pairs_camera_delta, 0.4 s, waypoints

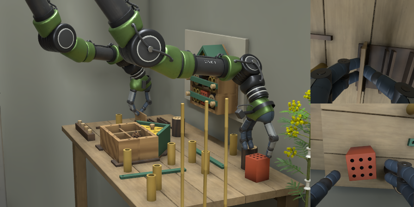R 303 132 1512, -1 97 23, -54 -20 82, 69, tips 0 -43 145, 12 43 147, -12 42 146. L -67 32 2105, -7 98 19, 92 -1 39, 0, tips 0 8 144, 12 -9 146, -12 -9 146. Base. Camera 555, -1 -98 -22

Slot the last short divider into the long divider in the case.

R: position x=+0 y=+0 z=+0 grip=+1 thumb thumb_x=+0 thumb_y=+0 thumb_z=+0 index index_x=+0 index_y=+0 index_z=+0 middle middle_x=+0 middle_y=+0 middle_z=+0 | L: position x=+0 y=-36 z=-15 rotation rx=+0.1 ry=+1.7 rz=+0.4 thumb thumb_x=+0 thumb_y=-28 thumb_z=-19 index index_x=+0 index_y=+23 index_z=-13 middle middle_x=+0 middle_y=+23 middle_z=-13 | base forward=+0 left=+0 turn_left=+0.0
